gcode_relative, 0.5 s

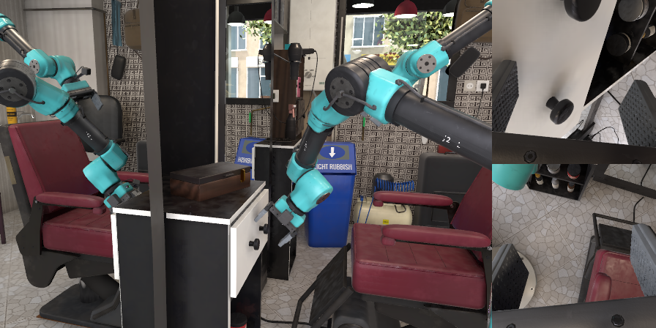R 516 -240 440, 55 26 -79, 64 -75 19, 94. L 722 -14 95, 64 22 -74, -70 -24 -67, 93. Camera 167 924 509, 56 -81 -19, -82 -57 1

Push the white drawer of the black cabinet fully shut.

T1 G91 G1 X0.1 Y0.2 Z0.0
T2 G91 G1 X-54.4 Y-18.1 Z19.8 A0.0 B0.0 C0.0 S94.0
